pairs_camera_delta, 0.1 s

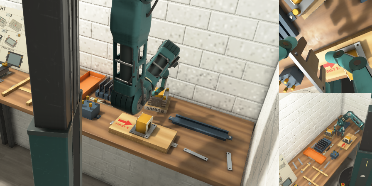R 47 -5 1274, -21 80 57, 10 59 -80, 72, tips 0 -59 154, 7 4 153, -57 33 153. Base. Camera 794, 9 -85 -52

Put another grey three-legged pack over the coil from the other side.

position x=+23 y=+26 z=-43 rotation rx=+0.7 ry=-1.6 rz=+2.3 grip=-15 thumb thumb_x=+0 thumb_y=+10 thumb_z=+0 index index_x=+0 index_y=+0 index_z=+0 middle middle_x=+13 middle_y=-7 middle_z=+1 | base forward=+0 left=+0 turn_left=+0.0
